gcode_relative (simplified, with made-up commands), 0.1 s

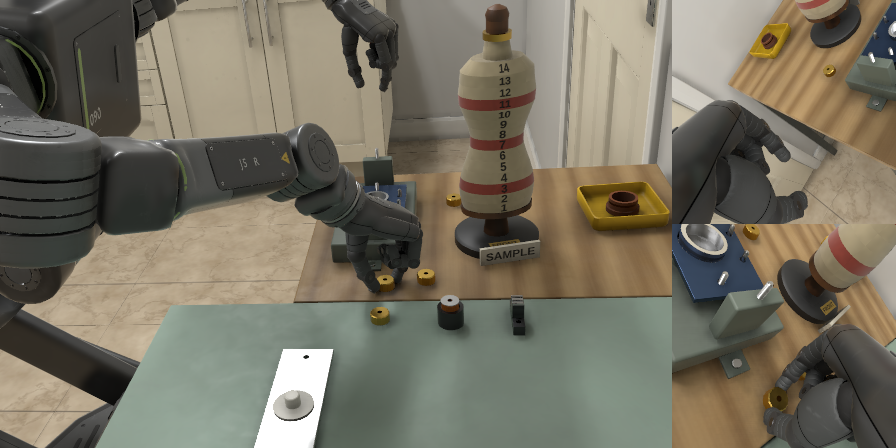R 485 -157 15, 0 0 -100, 82 57 0, 8, tips 15 31 124, 16 63 125, 6 44 71, -9 40 63, -21 39 57. L 450 245 138, 0 0 -100, -86 51 0, 18, tips 15 -24 125, 16 -70 126, 6 -44 74, -10 -41 66, -22 -39 60. Base. Camera 559 -919 518, -15 86 -48, 99 11 -10

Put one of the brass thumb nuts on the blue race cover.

T1 G91 G1 X0.0 Y0.0 Z7.9 A0.0 B0.0 C0.0 S0.0
T2 G91 G1 X0.0 Y0.0 Z0.0 A0.0 B0.0 C0.0 S17.9
